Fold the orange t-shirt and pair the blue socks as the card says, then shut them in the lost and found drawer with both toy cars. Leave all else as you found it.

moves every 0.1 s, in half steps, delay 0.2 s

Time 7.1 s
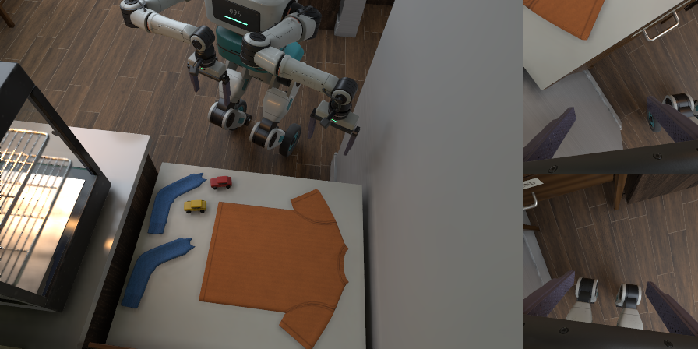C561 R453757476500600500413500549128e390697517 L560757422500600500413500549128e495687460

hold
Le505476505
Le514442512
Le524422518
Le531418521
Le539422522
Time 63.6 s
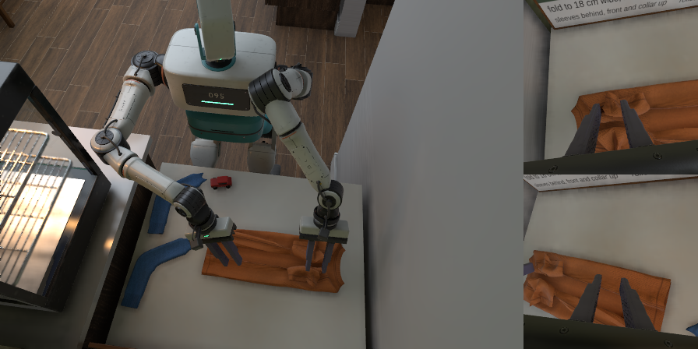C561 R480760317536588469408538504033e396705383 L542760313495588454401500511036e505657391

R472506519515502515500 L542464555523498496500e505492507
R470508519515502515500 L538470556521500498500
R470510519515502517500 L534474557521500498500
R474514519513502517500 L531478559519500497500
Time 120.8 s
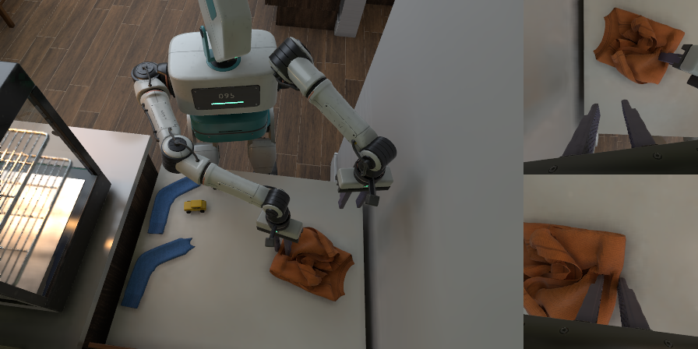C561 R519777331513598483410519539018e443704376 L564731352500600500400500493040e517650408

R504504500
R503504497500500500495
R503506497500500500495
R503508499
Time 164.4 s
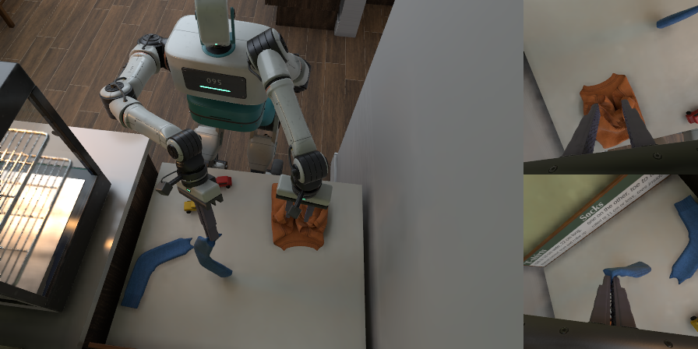C561 R469722323518586452433546558003e404684405 L526731342500600500403500524040e503646411

R511538535512496503500
R509538535514494505500
R511538535514494505500
R511538535514496505500
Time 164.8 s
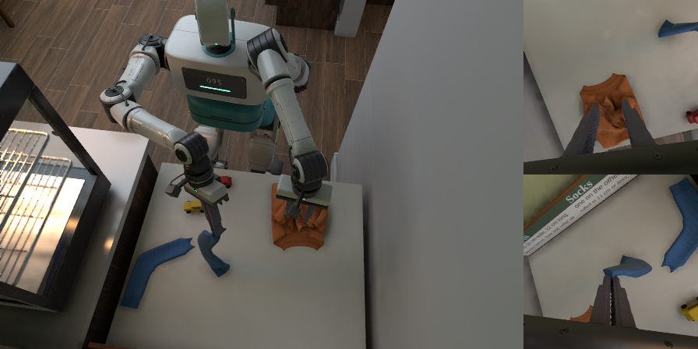C561 R471731331516590459430540560003e403687404 L526731342500600500403500524040e503646411

R509538537514496505500
R509536535514496505500
R511536535514496503500
R511536537512496503500
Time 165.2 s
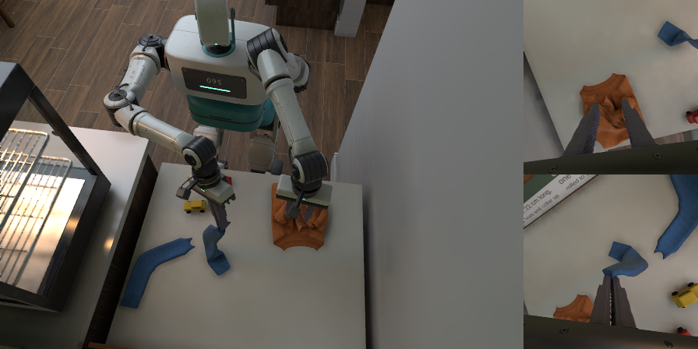C561 R473740338514594469427531561003e405690403 L526731342500600500403500524040e503646411

R509536535512494503500
R509536535512496503500
R509536535510496503500
R509536537510496503500
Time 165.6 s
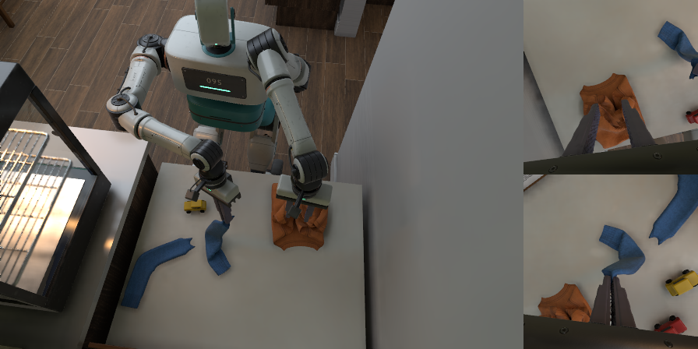C561 R476748347512597480424522561003e406694403 L526731342500600500403500524040e503646411

R507536535510496503500
R509536535510496503500
R509536535510496503500
R507538533510496503500
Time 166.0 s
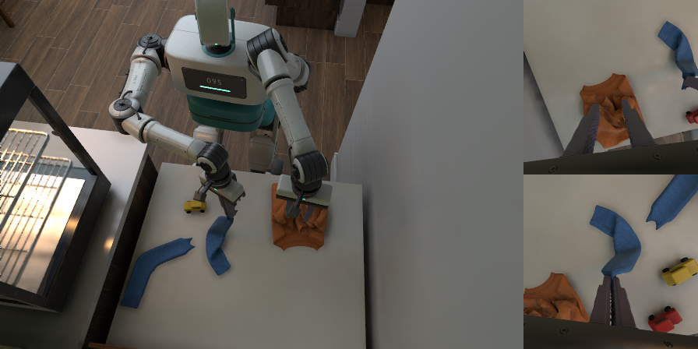C561 R477755354511598486422517560003e406697402 L526731342500600500403500524040e503646411

R507538533508498503500
R507538531508498503500
R507538531508498503500
R505540531506498503500
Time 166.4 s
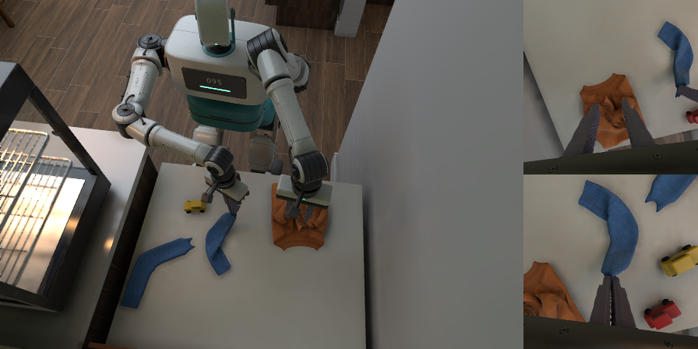C561 R479764361509599493420512559003e407701402 L526731342500600500403500524040e503646411

R505538529506498503500
R504530522
R503520514504498500500
R501510508
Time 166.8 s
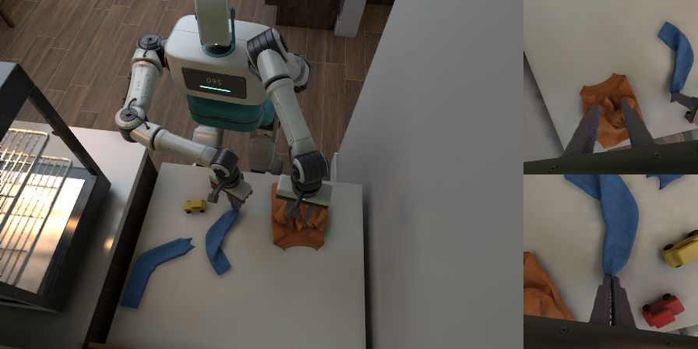C561 R481773369507600498419507558003e408706402 L526731342500600500403500524040e503646411

R500504502
hold
hold
hold
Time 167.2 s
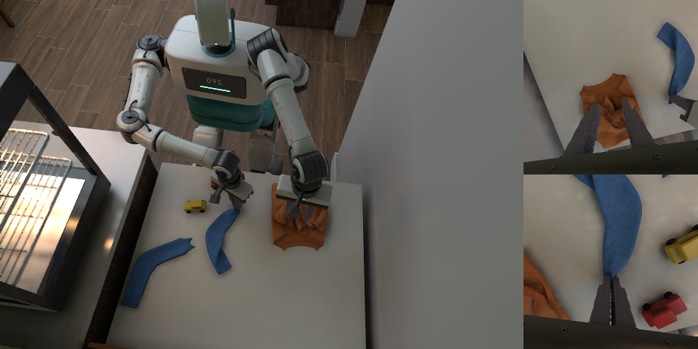C561 R481775370507600499419506558003e408707402 L526731342500600500403500524040e503646411

hold
R500500500500500502530
hold
R500500500500500500500
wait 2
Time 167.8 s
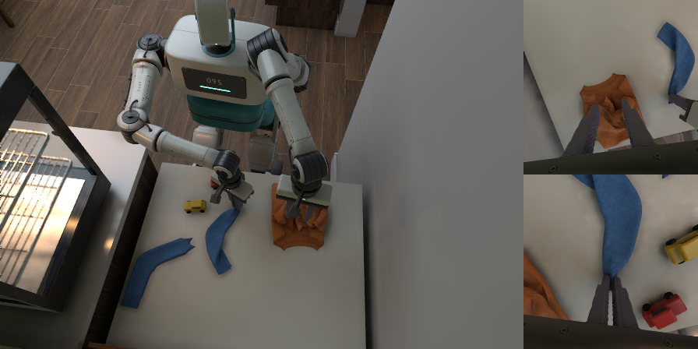C561 R481775370506600499419506558017e408707402 L526731342500600500403500524040e503646411

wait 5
R500496500
R500478498500504502500
R498460496500506502500
R495452491502510502500
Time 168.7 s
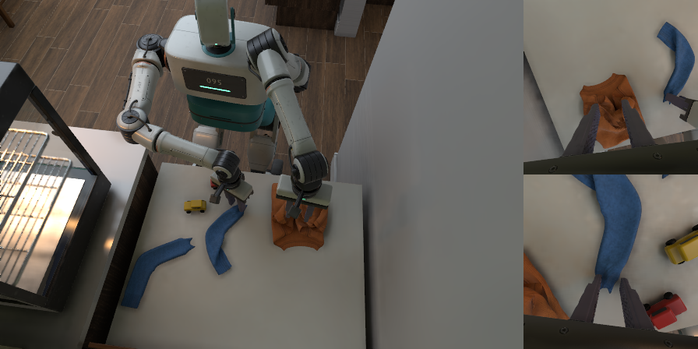C561 R481775370507600499419506558033e408707402 L526731342500600500403500524040e503646411

R488452483502516504500
R472462473502518504500
R457474462502520504500
R440482450500522504500
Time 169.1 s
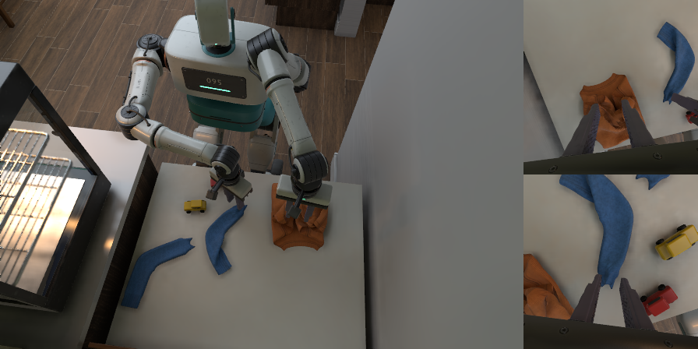C561 R480765368504600499423504564033e409701402 L526731342500600500403500524040e503646411

R432486448500522504500
R432492448502522504500
R434496448502522504500
R436502448500520504500
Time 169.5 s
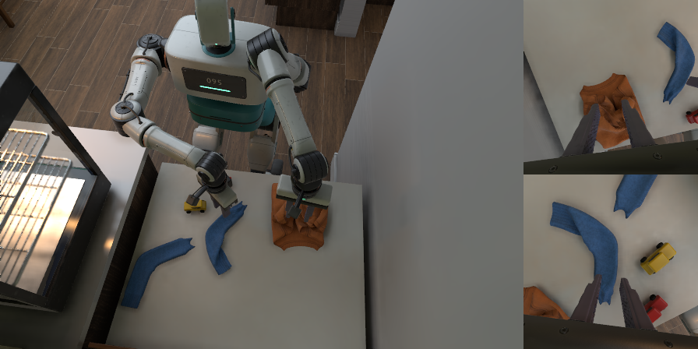C561 R468761358502600500435501576033e406699402 L526731342500600500403500524040e503646411

R436508448498520502500
R436514448498520500500
R440518450500518500500
R451526459500516500500
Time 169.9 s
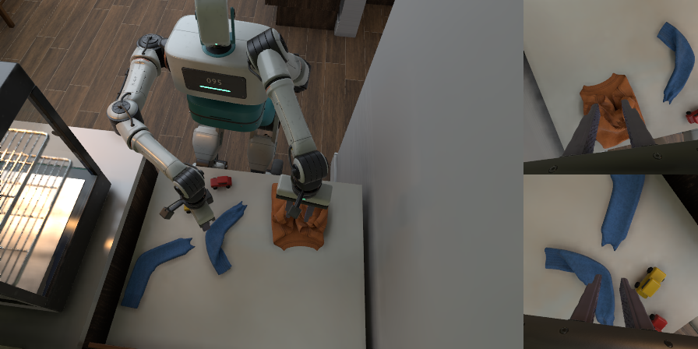C561 R454761347500600500447500585033e404699402 L526731342500600500403500524040e503646411

R463532468498512502500
R474534480498508502500
R487534489
R494520495500500500500
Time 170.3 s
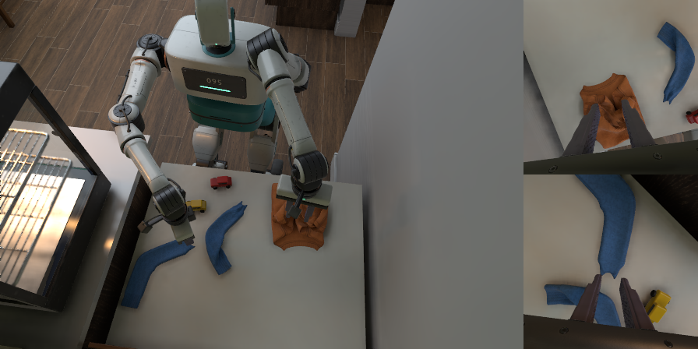C561 R442767337500600500459500591033e404703402 L526731342500600500403500524040e503646411

hold
R502500500
hold
hold
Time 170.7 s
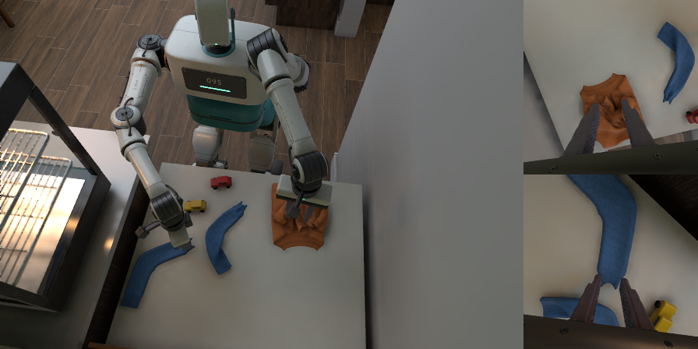C561 R440771336500600500459500591033e404704402 L526731342500600500403500524040e503646411

hold
R500508500
R498514500
R498518500
R498518498
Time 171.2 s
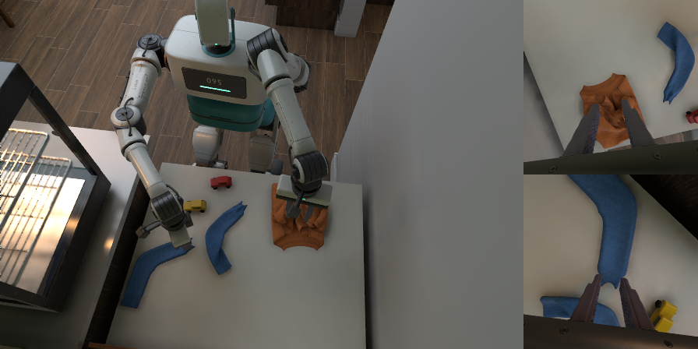C561 R441772336500600500459500591033e404705402 L526731342500600500403500524040e503646411

R500518498
R500516500
hold
hold
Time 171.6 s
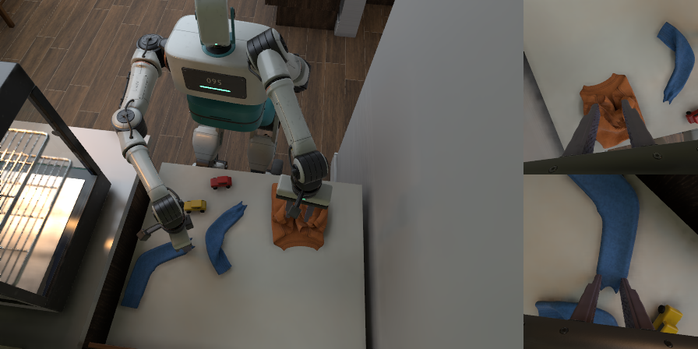C561 R440775336500600500459500591033e405707402 L526731342500600500403500524040e503646411

R500500500
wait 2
R500504500
R500508500
R500508500
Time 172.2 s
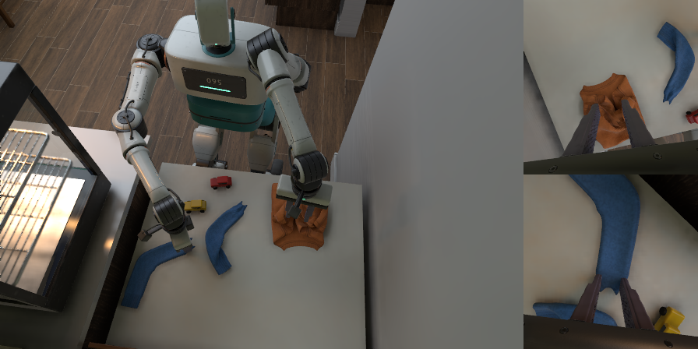C561 R440776336500600500459500591033e404707402 L526731342500600500403500524040e503646411

R500508500
R500508500
R500508500500500500495
R500510500
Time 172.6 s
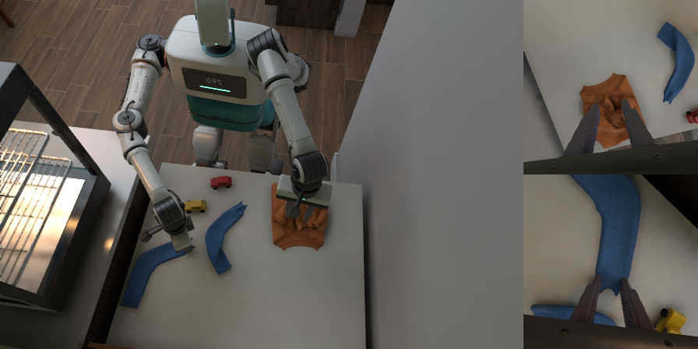C561 R440778336500600500459500591033e404708402 L526731342500600500403500524040e503646411

hold
hold
hold
hold
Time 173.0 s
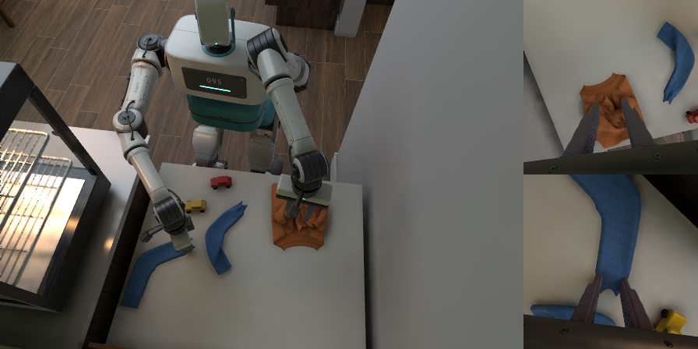C561 R440778336500600500459500591028e404708402 L526731342500600500403500524040e503646411

R500508500500500500495
hold
R498508500500500500495
hold
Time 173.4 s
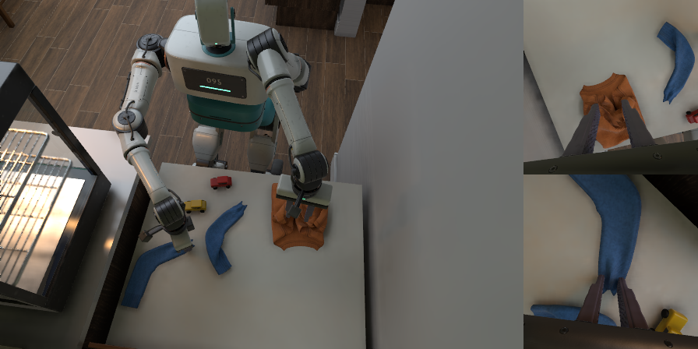C561 R440778336500600500459500591023e404708402 L526731342500600500403500524040e503646411

R498510500500500500497
hold
R500508502500500500497
hold
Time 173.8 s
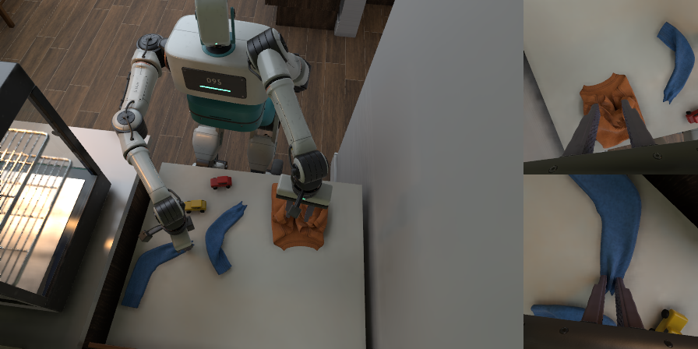C561 R440778336500600499459500591016e404708402 L526731342500600500403500524040e503646411

R500510500502500500495
hold
R500508500500500500495
hold
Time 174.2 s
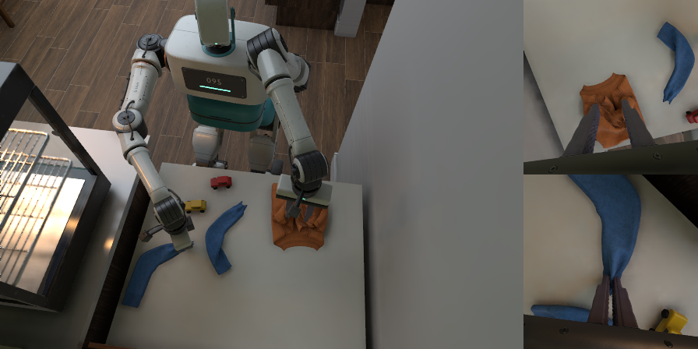C561 R440778336499600500459500591006e404708402 L526731342500600500403500524040e503646411

hold
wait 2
R498510502
hold
R498508502
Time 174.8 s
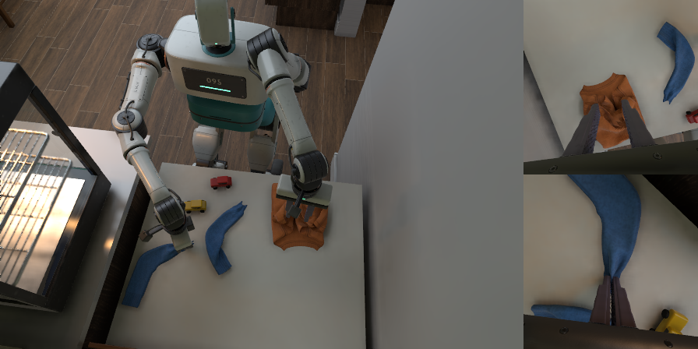C561 R440778336499600499459501591003e404708402 L526731342500600500403500524040e503646411

hold
hold
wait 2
R498490498498500498500
R494476495496498498500
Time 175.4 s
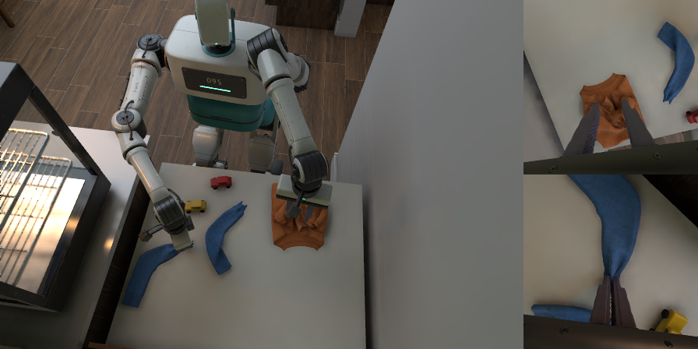C561 R440778336500600499459501591003e404708402 L526731342500600500403500524040e503646411

R493456491490498495500
R491442489489500493500
R489436487487500493500
R487436485487498493500
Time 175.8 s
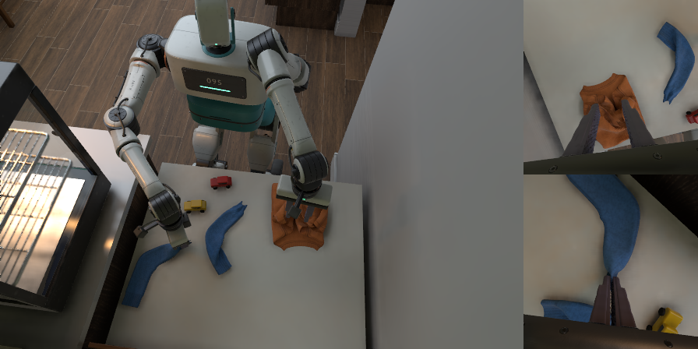C561 R439771334502600494459507591003e399705402 L526731342500600500403500524040e503646411

R486438483484498495500
R486438481484498495500
R484438478484498495500
R484438478485498493500
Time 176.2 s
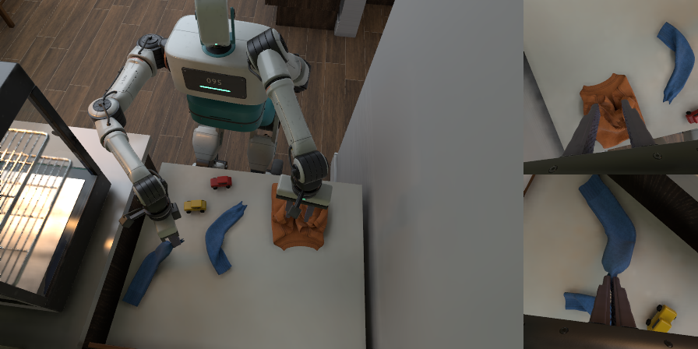C561 R436757331507598483458518589003e390699404 L526731342500600500403500524040e503646411

R486438481483498492500
R488436483482498494500
R493434485484496495500
R497434488484496495500
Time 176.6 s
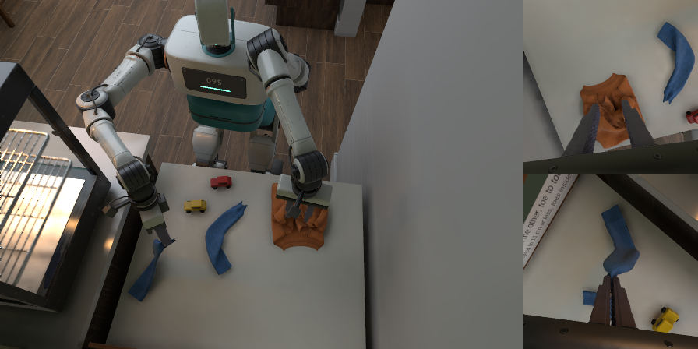C561 R433742326513594469458533585003e382693408 L526731342500600500403500524040e503646411

R503430488482496494500
R505424488482496496500
R509426489484494497500
R513432487484494497500
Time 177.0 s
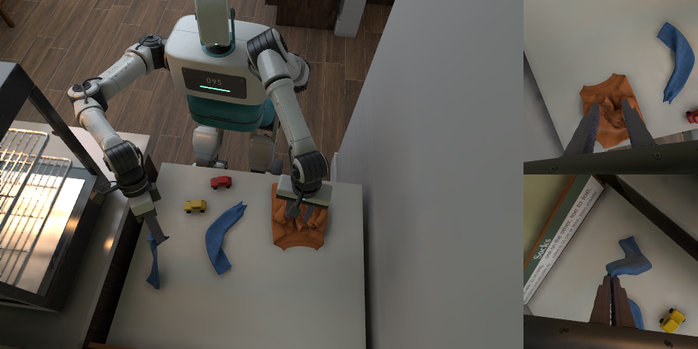C561 R433726324517589459457545578003e379687410 L526731342500600500403500524040e503646411

R515446487484494497500
R521456488486494499500
R537470489490492503500
R555478491491490507500
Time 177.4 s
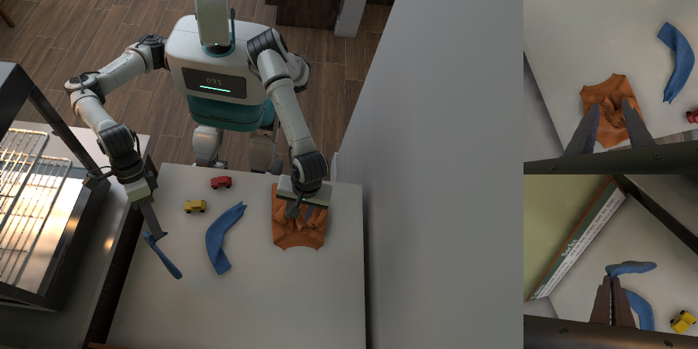C561 R436714321521584451455553572003e379684411 L526731342500600500403500524040e503646411

R567484494493490507500
R573490495495490508500
R571498494495488508500
R565506496497488508500
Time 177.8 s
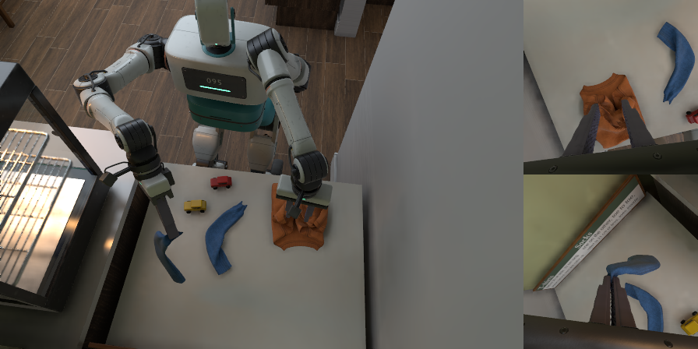C561 R450710320520583448446554565003e391680408 L526731342500600500403500524040e503646411

R560516497497490510500
R558522499497490510500
R546520500497492508500
R530518501500494504500
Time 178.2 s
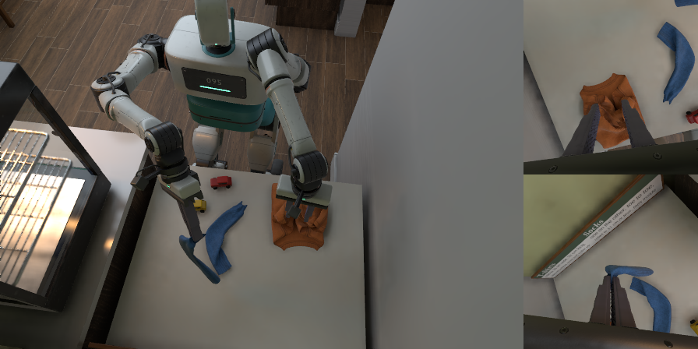C561 R464713319519583448437551559003e402680407 L526731342500600500403500524040e503646411

R516510499
hold
hold
hold
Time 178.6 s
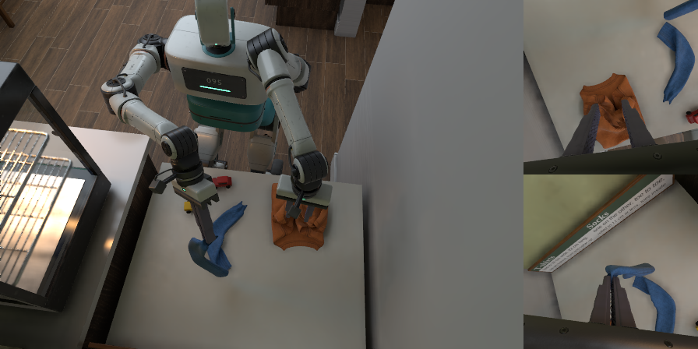C561 R468715319518583448435550557003e406681406 L526731342500600500403500524040e503646411

hold
hold
hold
hold
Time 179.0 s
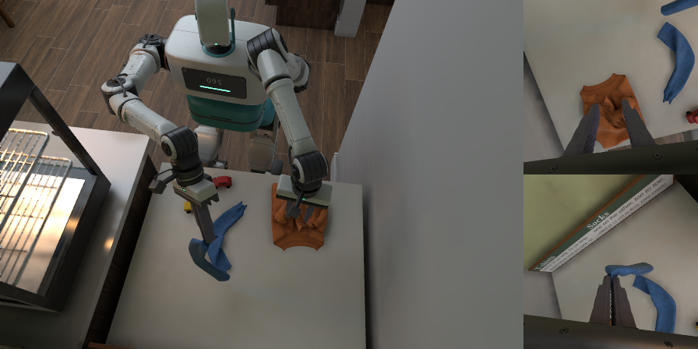C561 R468715319519583448435550557003e406681406 L526731342500600500403500524040e503646411

hold
hold
hold
hold
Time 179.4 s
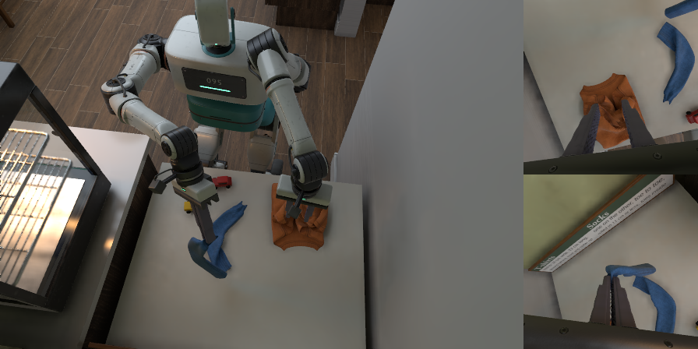C561 R468715319519583448435550557003e406681406 L526731342500600500403500524040e503646411

hold
hold
hold
hold
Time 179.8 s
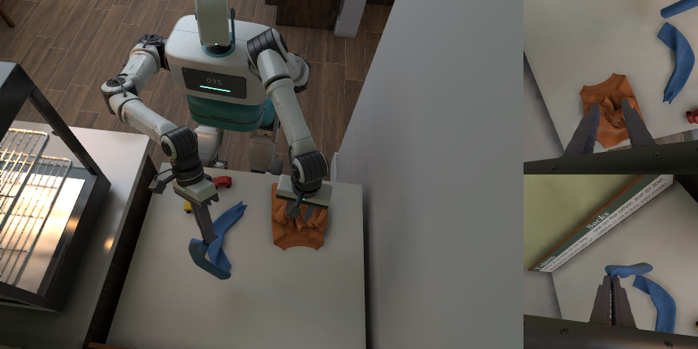C561 R468715319519583448435550557003e406681406 L526731342500600500403500524040e503646411

hold
hold
hold
hold
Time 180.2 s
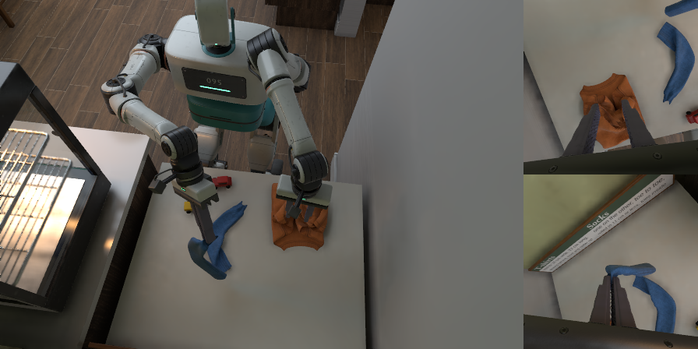C561 R468715319519583448435550557003e406681406 L526731342500600500403500524040e503646411

hold
hold
hold
hold
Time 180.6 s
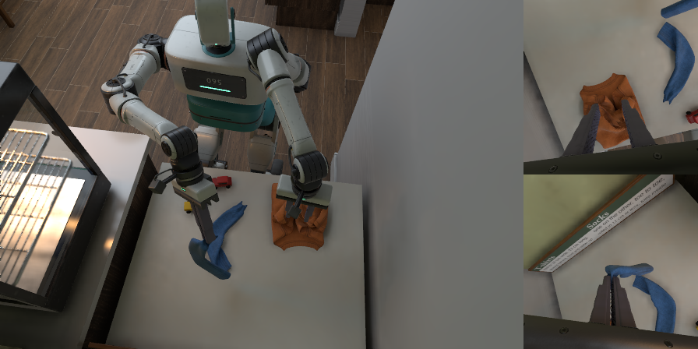C561 R468715319519583448435550557003e406681406 L526731342500600500403500524040e503646411

hold
hold
hold
hold
